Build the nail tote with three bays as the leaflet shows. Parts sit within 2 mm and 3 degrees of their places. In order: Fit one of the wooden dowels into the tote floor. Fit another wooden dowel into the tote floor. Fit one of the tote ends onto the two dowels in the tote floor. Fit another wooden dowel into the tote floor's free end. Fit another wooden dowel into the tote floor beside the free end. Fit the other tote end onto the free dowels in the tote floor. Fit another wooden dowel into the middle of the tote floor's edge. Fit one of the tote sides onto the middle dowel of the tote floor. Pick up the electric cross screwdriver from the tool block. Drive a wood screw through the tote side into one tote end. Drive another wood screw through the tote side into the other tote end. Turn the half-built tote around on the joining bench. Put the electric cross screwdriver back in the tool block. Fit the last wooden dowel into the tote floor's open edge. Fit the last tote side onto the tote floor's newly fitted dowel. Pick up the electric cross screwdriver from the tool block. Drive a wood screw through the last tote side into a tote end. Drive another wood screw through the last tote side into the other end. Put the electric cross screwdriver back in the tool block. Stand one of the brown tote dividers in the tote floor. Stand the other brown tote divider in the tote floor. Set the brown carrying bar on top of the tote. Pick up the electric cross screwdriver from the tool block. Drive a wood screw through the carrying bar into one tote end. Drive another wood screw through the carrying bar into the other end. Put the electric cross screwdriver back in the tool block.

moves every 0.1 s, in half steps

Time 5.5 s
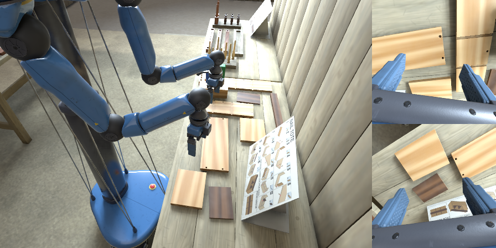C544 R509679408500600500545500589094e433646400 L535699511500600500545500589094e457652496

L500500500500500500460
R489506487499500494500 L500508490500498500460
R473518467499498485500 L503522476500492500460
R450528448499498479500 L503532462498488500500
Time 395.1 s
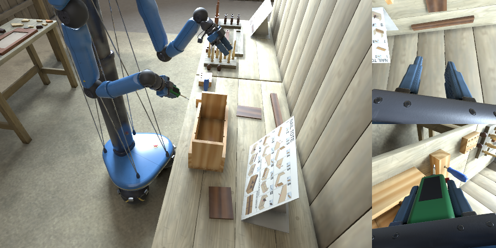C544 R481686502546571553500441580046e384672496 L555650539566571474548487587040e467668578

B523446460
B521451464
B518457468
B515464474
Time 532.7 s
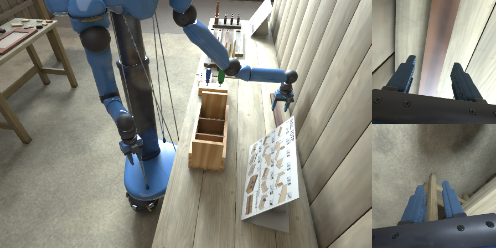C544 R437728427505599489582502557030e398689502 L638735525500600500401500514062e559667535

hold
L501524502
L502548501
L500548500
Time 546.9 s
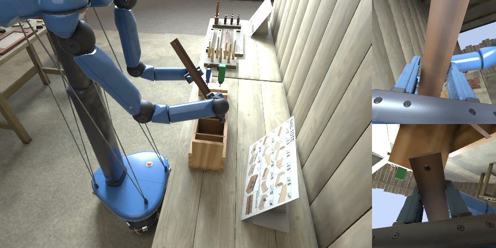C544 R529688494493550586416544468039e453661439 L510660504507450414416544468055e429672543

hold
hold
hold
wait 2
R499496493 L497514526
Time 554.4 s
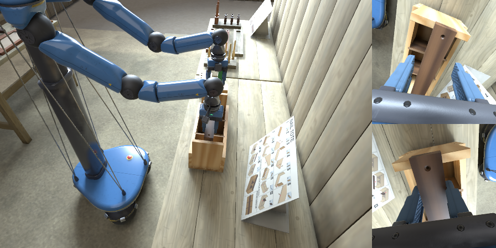C544 R524688437500600500402500518039e444635446 L536675507499599489600501494065e462632537

R499514502 L502504513523526497500
R499528502 L500502504510512499500
R499522502 L499500502
hold
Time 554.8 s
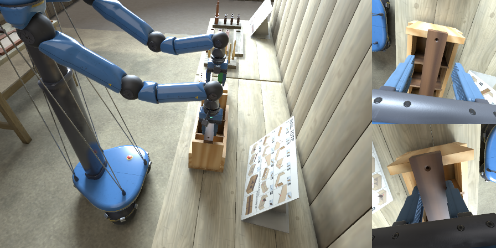C544 R524693438500600500402500518039e444635446 L536676508500600500598500482065e462630534

hold
hold
hold
hold
R497504501
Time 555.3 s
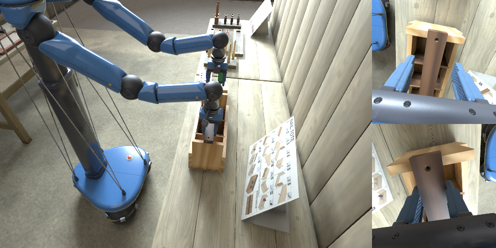C544 R524693438500600500402500518039e444635446 L536676508500600500598500482065e462630534

R497512501
R497512501
R497508501
hold
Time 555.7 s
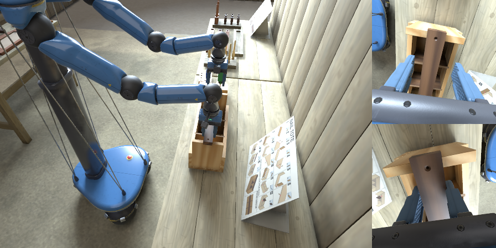C544 R523696438500600500402500518039e443636446 L536676508500600500598500482065e462630534

hold
hold
R500502500500500500521
hold
hold
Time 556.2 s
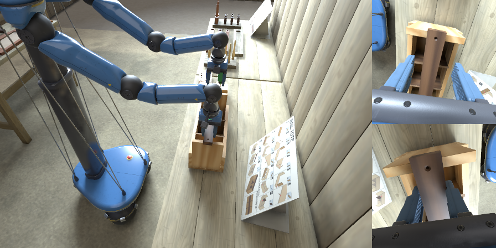C544 R523696438500600500402500518039e444635446 L536675508500600500598500482065e462630534

hold
hold
hold
hold
hold
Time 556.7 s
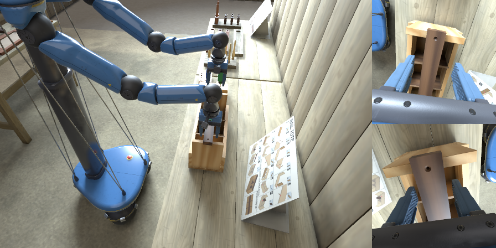C544 R523696438500600500402500518060e443635446 L536676508500600500598500482065e462630534

hold
hold
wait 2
R497470501
R497442501 L499500502501498498500
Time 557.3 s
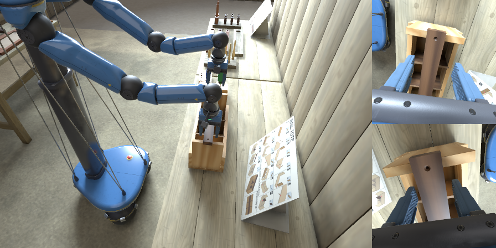C544 R523694438500600500402500518060e443636446 L536676508500600500598500482065e462630534

R502448501501502498500 L490512510497490494500
R503466502500504496500 L476524521492480486500
R506476506501506494500 L458534534488472481500
R507478508502508492500 L441538543484464479500
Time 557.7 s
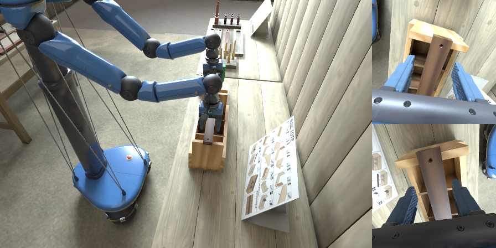C544 R524685438504600501402503520060e443636446 L532680512509599495599490496065e453643539

R507480508500508491500 L426538550482458478500
R507482508499508493500 L413536552482456483500
R507484508498508495500 L406532552484454488500
R507486511500508496500 L402532555484452491500
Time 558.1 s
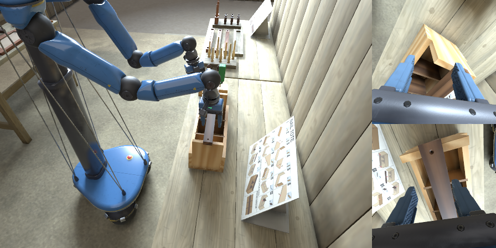C544 R526681440509600500404509526060e442637447 L513688524526596488593479531065e427663550

R506490513500506496500 L400532554486452497500
R506492513500506496500 L400532554487450502500
R505492515499506497500 L399534556489450507500
R505492515499506497500 L398536555490450510500
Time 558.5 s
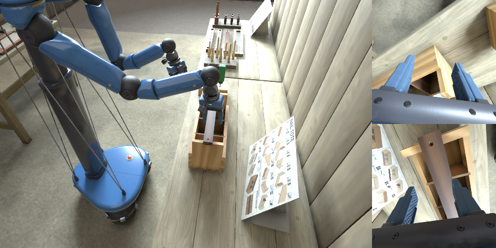C544 R527679443512599500406511531060e442637448 L491695536530595489575484565065e402671557

R504492514499506497500 L398536555491448511500
R502492513499506497500 L396536554494448515500
R503492515499506497500 L393536550496448519500
R503494515501504498500 L393536547498446520500
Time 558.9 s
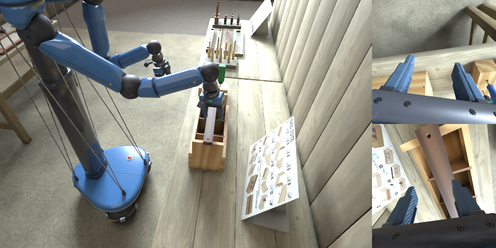C544 R528677446514599499408513536060e442638450 L468703547523597494544494589065e379671561

R502494513501504498500 L406532541499452518500
R502494508501504498500 L424524533500464516500
R500498504 L452514519500478512500
L480506507
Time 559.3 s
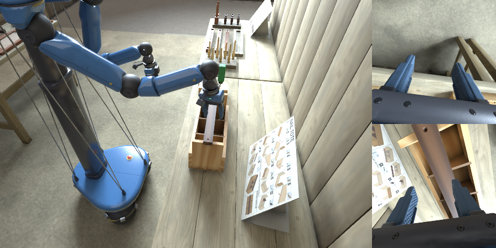C544 R528676448515599499409514538060e442638451 L451709554513599499518499598065e366669562

R500500500 L497502501501498503500
hold
hold
B501503500
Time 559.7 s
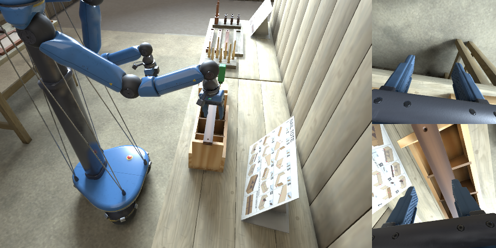C544 R528677448515599499408514538060e442638451 L451709555512599499517498599065e366669562

B504510500
B508521500
B512531500
B516540500
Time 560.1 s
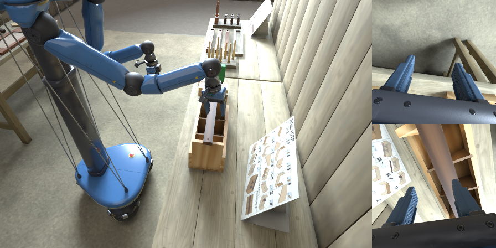C544 R532676454515599500409514538060e447638458 L455708561512599500517498599065e371669569

B519548500
B522554500
B523558500
B524560500
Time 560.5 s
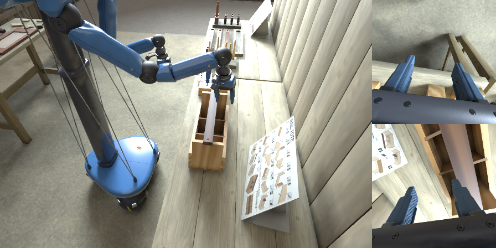C544 R546676477515599499408514538060e460638480 L469709583512599500517498599065e384669590

B524561500
B524560500
B523557500
B521552500
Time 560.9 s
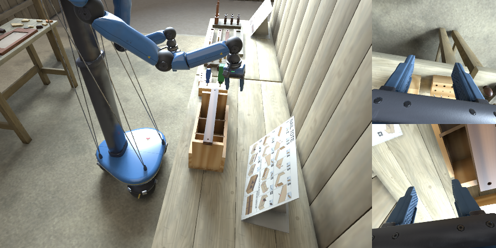C544 R561676501515599499408514538060e475638504 L484709608512599499517499599065e399669614

B518547500
B515539500
B512531500
B509521500
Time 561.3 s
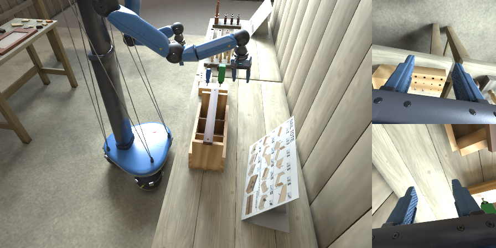C544 R571677518515599499408514538060e485638520 L494709624512599499517499599065e409669631

B505511500
hold
hold
hold
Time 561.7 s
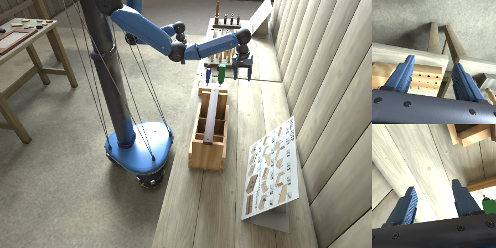C544 R573677520515599499408514538060e486638523 L496709626512599499517499599065e411669633

hold
hold
hold
hold
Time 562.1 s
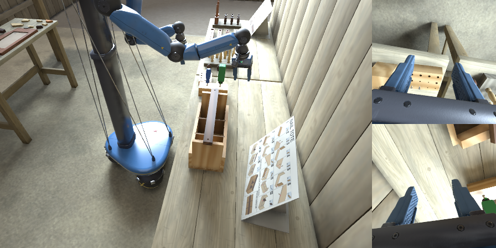C544 R573676520515599499408514538060e486638523 L495709626512599499517498599065e411669633

hold
hold
R496504532504518500520
R494510570511540501500
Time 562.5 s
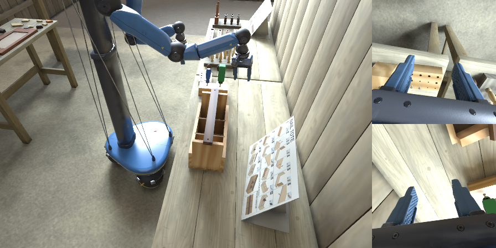C544 R572677522515599500411513543060e486638524 L495709626512599500517498599065e411669633

R494510596512554502500
R494506604511562504500
R492504603510566506500
R488502599509568505500
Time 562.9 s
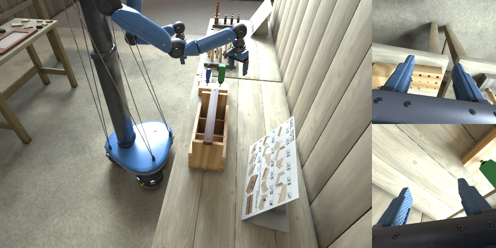C544 R571679544512599502438506578080e486637534 L495709626512599499517498599065e411669633

R479500598506568506500
R470502601505568507500
R458512598503568511500
R447520594502564513500
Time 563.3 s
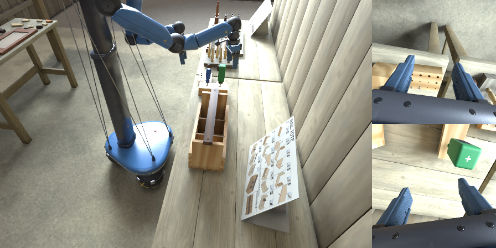C544 R564680566507600500485501599080e485636545 L495709626512599500517498599065e411669633

R444526574503552511500
R451528550502540508500
R470516524502522505500
hold
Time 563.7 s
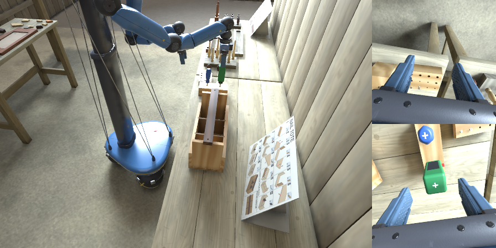C544 R555685578501600500515500599080e481639550 L495709626512599499517498599065e411669633

R498500499
hold
R502506501
R503532502
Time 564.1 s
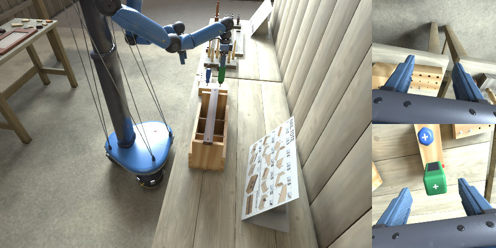C544 R554686578500600500515500599080e481639550 L495709626512599499517498599065e411669633

R503564502500502500500
R502590501
R500598500500500500500
R500578500
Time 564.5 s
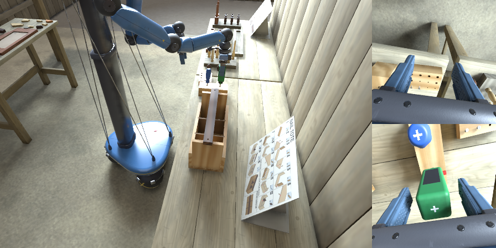C544 R555704578500600500516500599080e481639550 L495709626512599500517498599065e411669633

R500550500
R500522500
hold
R500500500
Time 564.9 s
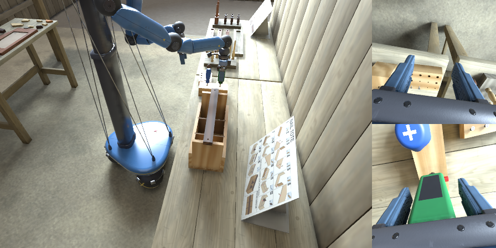C544 R555710578500600500516500599080e481638550 L495709626512599499517498599065e411669633

hold
hold
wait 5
R500500500500500500460
R502500501500500500460
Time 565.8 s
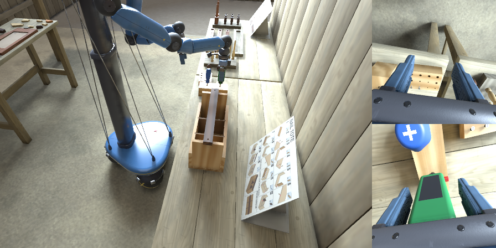C544 R555710578500600500516500599080e481638550 L495709626512599499517498599065e411669633

R502500501500500500460
R500500500
hold
R500500500500500500460
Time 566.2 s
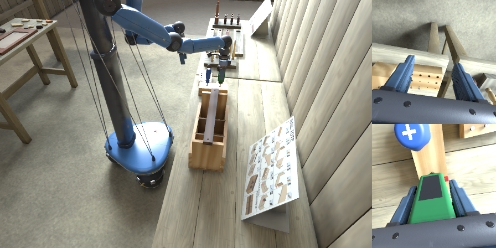C544 R555710578500600500516500599047e482638550 L495709626512599499517498599065e411669633

R500500500500500500460
R499500502502500501490
R501500503502500501490
R501500503502500501490
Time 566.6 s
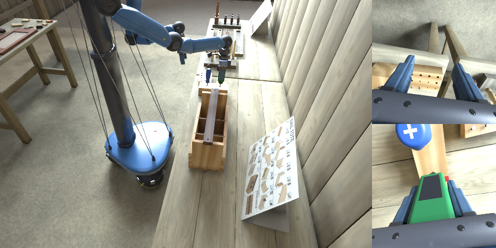C544 R555710578499600499516501599046e482638550 L495709626512599500517498599065e411669633

hold
hold
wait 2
R499490502
R499474502
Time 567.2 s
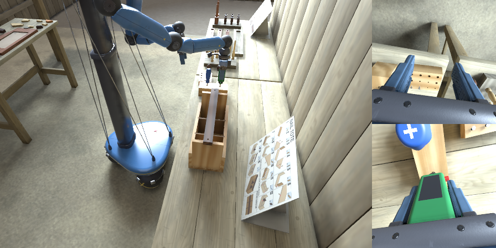C544 R555710578500600500516500599046e482638550 L495709626512599500517498599065e411669633

R501450503
R499432502
R499418502501500498500
R499412506
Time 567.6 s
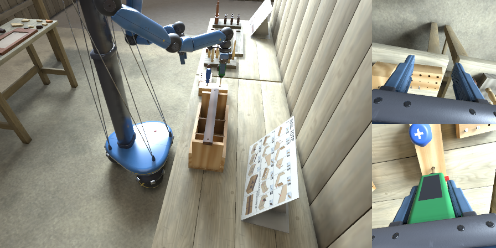C544 R555697578500600500516500599046e481639550 L495709626512599499517498599065e411669633

R499430522503504499500
R497456546503508499500
R485478574499504497500
R471490599494498494500
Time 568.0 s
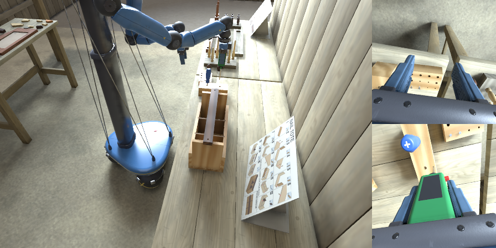C544 R554687588501600501519499598046e481637555 L496709626512599500517498599065e411669633

R456502606495496497500
R445506600500498500500
R447506580502500504500
R460504558504500505500
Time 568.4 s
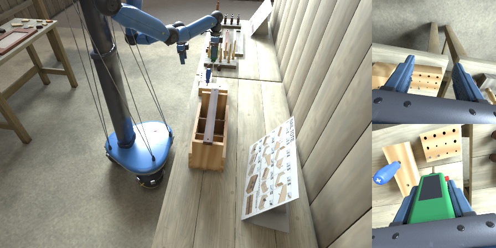C544 R543688609501600499517501598046e476635566 L495709627512599499517499599065e411669633

R479500529
R493498508
hold
hold
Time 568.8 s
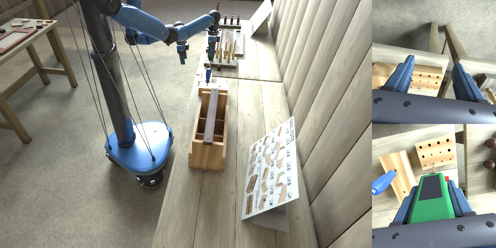C544 R541688613500600500517500598046e475635567 L496709626512599500517498599065e411669633

R498526499499500497500
R498552499500500496500
R499552497
R501536498499500497500
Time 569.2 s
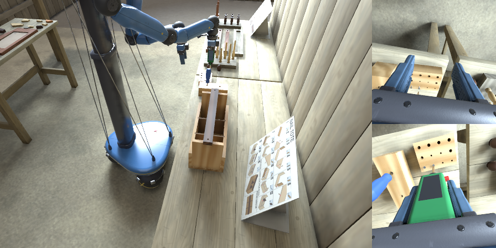C544 R540697613502600500517499598046e474637567 L495709626512599499517498599065e411669633

R501524498
R498514499
R497512498
hold
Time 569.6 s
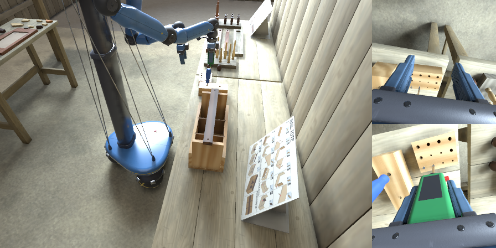C544 R541700613503600500517499598046e474636567 L495709626512599500517498599065e411669633

hold
hold
hold
hold
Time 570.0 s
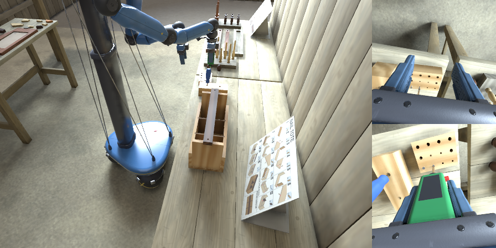C544 R541700613503600500517499598046e474637567 L495709626512599500517498599065e411669633

R499504497
R499500497
hold
R500500500
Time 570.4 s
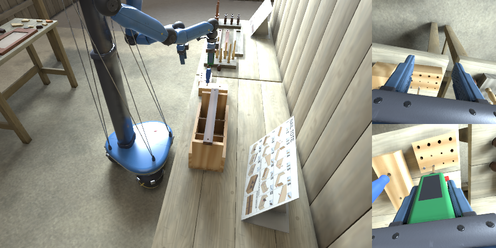C544 R541700613503600500517500598046e474637567 L495709626512599499517498599065e411669633

hold
hold
hold
R500498500
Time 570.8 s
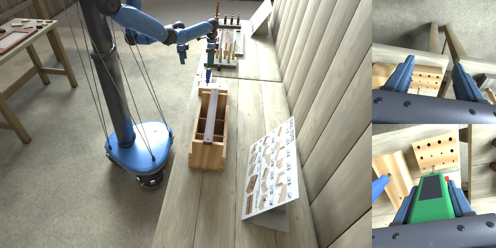C544 R540700613503600500517500598046e474637567 L495709626512599499517498599065e411669633

R500496500
R500492500
R500490500
R500488500
